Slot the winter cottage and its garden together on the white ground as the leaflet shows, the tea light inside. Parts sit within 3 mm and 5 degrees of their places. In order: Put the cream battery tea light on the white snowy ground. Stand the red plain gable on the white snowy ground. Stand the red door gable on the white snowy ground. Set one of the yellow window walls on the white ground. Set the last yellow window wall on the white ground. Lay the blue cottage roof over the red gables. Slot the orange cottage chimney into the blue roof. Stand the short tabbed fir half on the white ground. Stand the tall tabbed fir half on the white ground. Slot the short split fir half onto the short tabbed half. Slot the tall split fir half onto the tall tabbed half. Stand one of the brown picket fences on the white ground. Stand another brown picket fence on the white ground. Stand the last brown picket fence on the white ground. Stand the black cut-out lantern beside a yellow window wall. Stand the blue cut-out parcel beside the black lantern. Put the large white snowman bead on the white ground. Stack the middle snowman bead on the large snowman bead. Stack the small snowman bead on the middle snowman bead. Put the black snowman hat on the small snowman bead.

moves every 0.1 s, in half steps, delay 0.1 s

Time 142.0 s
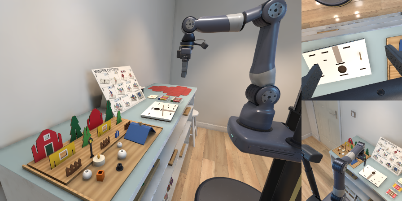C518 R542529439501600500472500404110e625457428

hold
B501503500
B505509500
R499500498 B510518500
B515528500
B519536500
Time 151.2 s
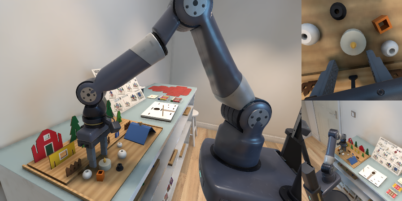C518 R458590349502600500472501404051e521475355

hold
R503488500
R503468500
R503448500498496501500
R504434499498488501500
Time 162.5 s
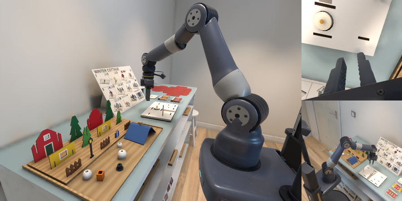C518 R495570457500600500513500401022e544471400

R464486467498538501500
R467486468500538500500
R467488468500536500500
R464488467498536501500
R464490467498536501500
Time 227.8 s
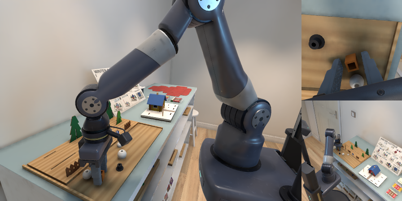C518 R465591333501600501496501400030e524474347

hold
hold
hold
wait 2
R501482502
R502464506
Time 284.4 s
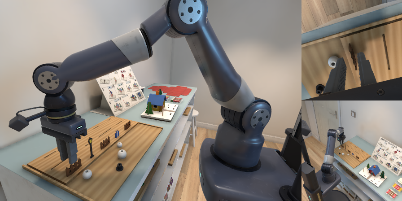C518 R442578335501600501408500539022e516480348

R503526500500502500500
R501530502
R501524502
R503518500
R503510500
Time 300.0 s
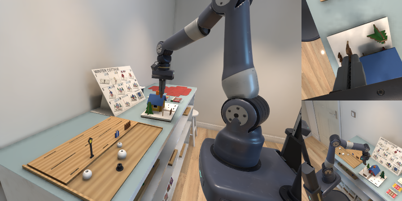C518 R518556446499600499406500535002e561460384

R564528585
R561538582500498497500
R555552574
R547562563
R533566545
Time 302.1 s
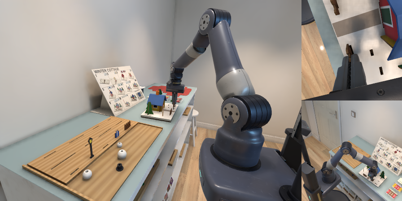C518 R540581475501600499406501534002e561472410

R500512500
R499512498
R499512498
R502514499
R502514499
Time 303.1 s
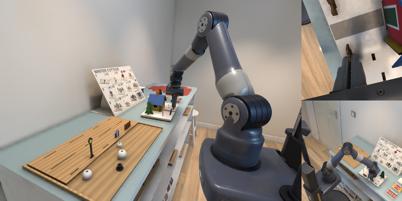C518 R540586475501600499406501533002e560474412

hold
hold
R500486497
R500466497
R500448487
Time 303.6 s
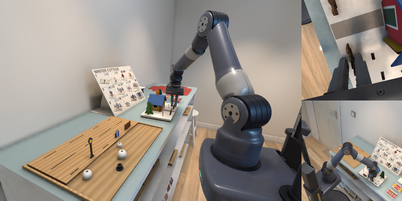C518 R540584475501600499406501533013e560473412

R499440470500502500500
R492446445500502500509
R480458419501502502500
R463470404
R450478404500502500500
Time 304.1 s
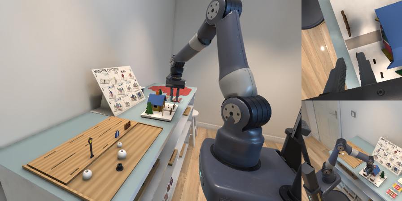C518 R536571461500600500406500534022e562465398

R437488413498502501500
R425494417498504501500
R418496422
R414500425
R409502429498502501500
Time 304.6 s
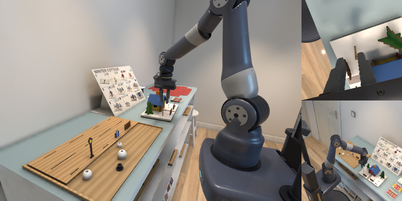C518 R517568438500600500407500536022e560460384

R407504433
R407508436498502501500
R405512434498502501500
R409514436498502501500
R414516435498502501500
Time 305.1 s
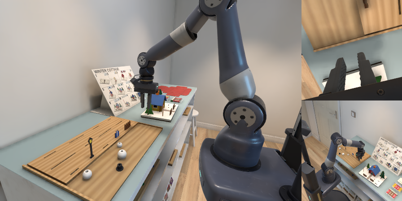C518 R492570420501600500407501538022e550462381

R425520440498502501500
R438522447
R454524460500502500500
R471528472
R485522484
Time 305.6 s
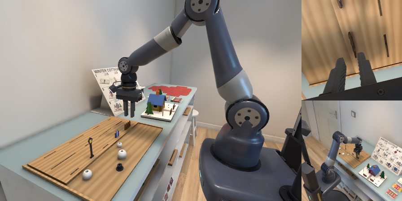C518 R475576407501600500408501540022e537467379

R495510494498500501500
hold
hold
hold
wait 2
R504498502
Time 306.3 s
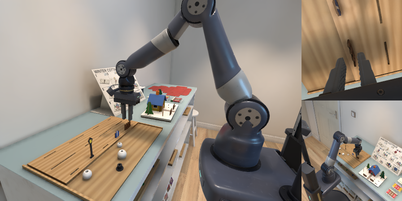C518 R473578406501600500408501540022e535468379

hold
hold
hold
R500516500
R500530500
R502532499
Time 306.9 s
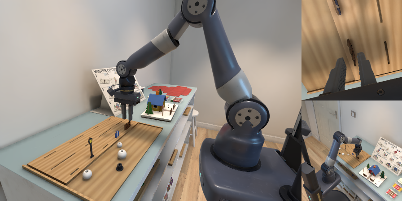C518 R474578406501600500408501540022e534468379

R502526499
R500520500
R501512502
hold
hold
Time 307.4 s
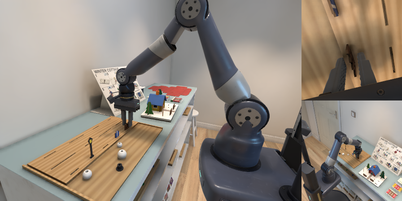C518 R473586406501600500408501540022e531471381

R502498499500500500478
hold
hold
hold
R501498502
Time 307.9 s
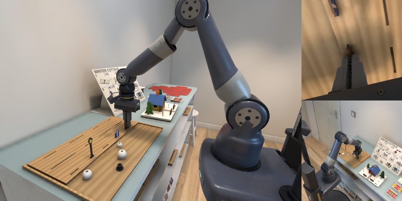C518 R474586406501600500408501540005e531471381

R501492502
R501486502
R502480499
R502480499
hold
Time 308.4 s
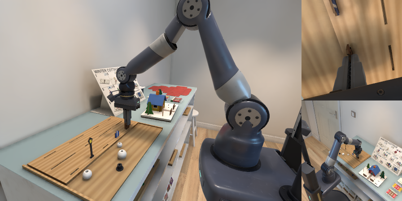C518 R474584406501600500408501540003e532470380

R501496502
hold
hold
R504482502
R508464504
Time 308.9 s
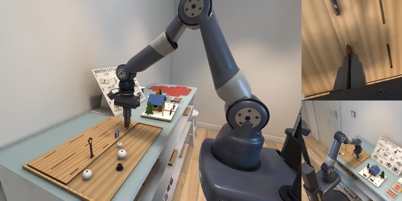C518 R474582406501600500408501540002e533469380

R520454512
R534452524
R551450539500498500500
R564452549
R574458556
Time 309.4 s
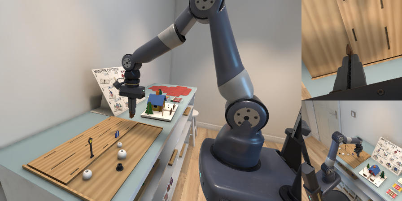C518 R481571411501600500408501539002e542464379

R579464565501498502500
R580470570
R581474574502498499500
R579480578
R577484579502498499500
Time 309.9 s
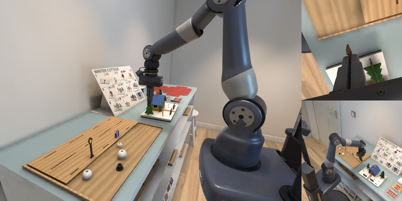C518 R502561428499600499407500538002e556460379

R573490580502498499500
R573494583502498499500
R571498587502498499500
R568502589502498499500
R563508590502498499500
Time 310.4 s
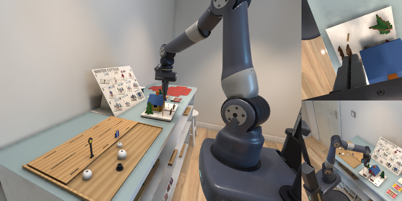C518 R520559448499600500407500536002e561461386

R559514591502498499500
R556522594500498497500
R552530592499498498500
R543542584500498500500
R536552576502498499500
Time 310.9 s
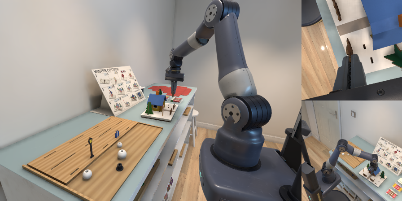C518 R538564475500600499406501534002e562467403

R526560556
R516560536
R508550519
R502538509
R501520502
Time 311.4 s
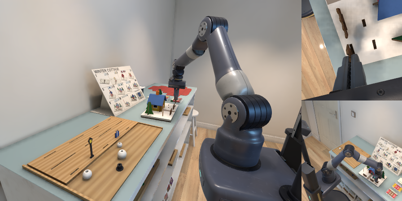C518 R545579488501600499406501533002e562477418

hold
hold
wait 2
R499500498
R498500497
hold
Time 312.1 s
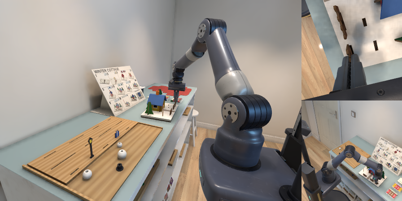C518 R545581489501600499406501533002e562478419

hold
hold
R502504499
R502508499
R500510500
R499512498
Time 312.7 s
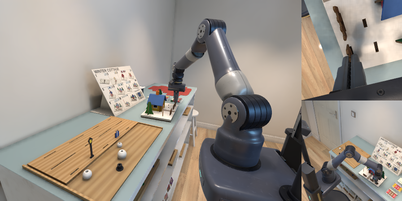C518 R545583489501600499406501533002e562478419

R500514497
R500514497
R502508499
hold
hold
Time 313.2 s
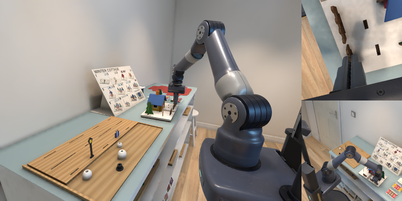C518 R545586488500600499406501533002e562480421

R500500500500500500511
hold
hold
hold
R500488497
R500468497
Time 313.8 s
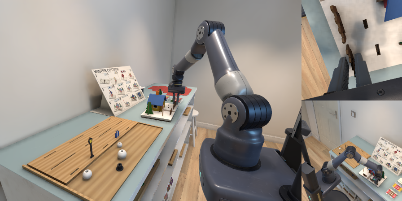C518 R545586489500600499406501533013e562480421

R496452488
R492446471
R484450447
R476460424
R470470409501502502509
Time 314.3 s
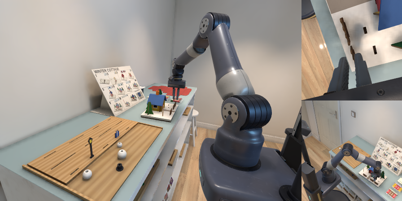C518 R543574482500600499406501533013e562473412

R465476403
R461478401
R459482402
R458486404498502501500
R453488402
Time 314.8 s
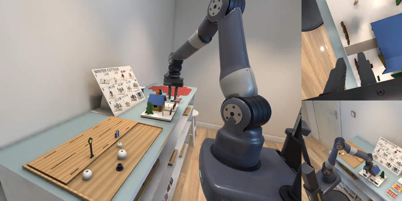C518 R534568459500600500406500534022e562462392

R452490403
R449490405
R447492407498502501500
R446492408
R444494409498502501500
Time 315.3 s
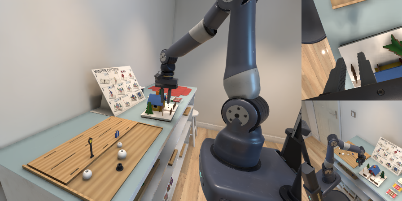C518 R519565431500600501406500535022e563458377

R440494410
R438496411
R437496413498502501500
R435496414
R433496415
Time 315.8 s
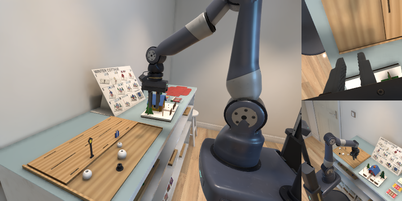C518 R504564409500600501407500536022e562457370

R431498415497502500500
R429498419
R427500420
R425500421
R425500421498502501500
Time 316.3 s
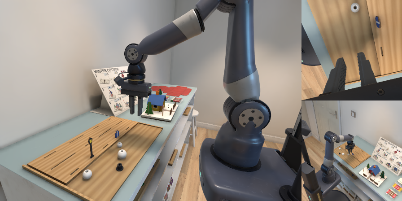C518 R483563384501600500407500538022e552459367

R424502422
R425504427
R426504431
R432504439500502500500
R442506446
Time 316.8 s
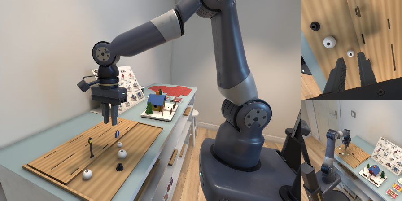C518 R463564364500600501408500539022e537465361

R455508459
R467510470498500501500
R479508483
R492504493
hold
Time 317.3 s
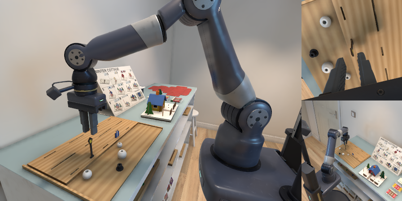C518 R451567354501600501408501539022e527471357

hold
hold
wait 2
R504498505
hold
hold
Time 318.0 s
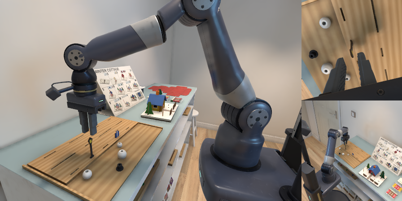C518 R451567354501600500408501539022e526471357

hold
R503514500
R503530500
R501534502
R501526502
